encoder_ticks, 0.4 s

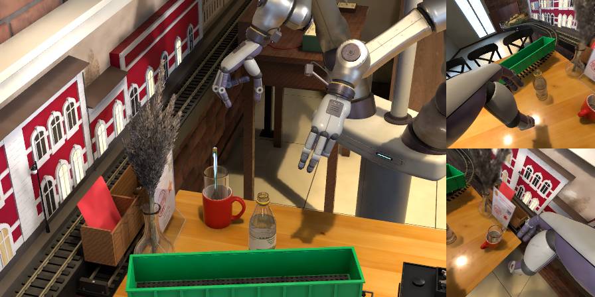R joints -33 32 85 -47 60 89, 581 -70 1063, -1 22 -98, 82 -56 -13, 60, tips 16 13 137, 26 89 138, 5 90 138, -11 31 88. L joints -17 23 109 -73 37 108, 600 185 1015, 17 -23 -96, -81 -58 0, 76, tips 16 -5 137, 27 -98 138, 5 -98 138, -11 -31 88. Camera 1638 1093 1834, -56 -66 -51, -76 65 -1
1674,2414,3019,1508,2735,3066,60,16,13,137,26,89,138,5,90,138,-11,31,88,1858,2310,3287,1213,2473,3280,76,16,-5,137,27,-98,138,5,-98,138,-11,-31,88

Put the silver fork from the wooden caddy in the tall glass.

1672,2402,3032,1511,2739,3066,60,17,13,137,26,89,138,5,89,138,-11,31,88,1858,2310,3287,1211,2473,3281,77,16,-4,137,27,-98,138,5,-98,138,-11,-31,88
